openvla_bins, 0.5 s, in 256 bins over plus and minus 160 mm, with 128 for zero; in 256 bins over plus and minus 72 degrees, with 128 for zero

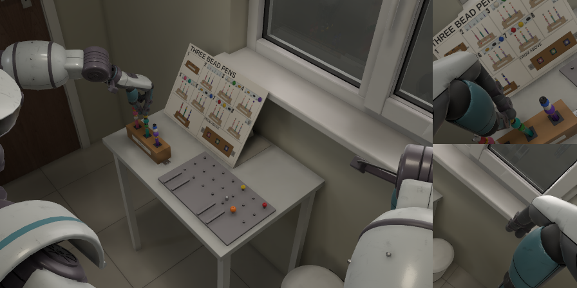R 344 142 810, -1 75 67, 64 -51 58, 119, tips 21 -14 152, 30 130 154, 6 130 155. L -253 -118 1518, 3 73 69, -80 42 -42, 0, tips 16 -53 153, 31 -59 154, 9 -56 87. Base. Camera 1823, 0 -74 -67

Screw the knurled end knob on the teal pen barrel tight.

128 128 128 128 128 128 255 128 128 128 128 128 128 128 128 128 128 128 128 128 128 128 3 125 142 130 128 115 130 128 128 128 128 128 128
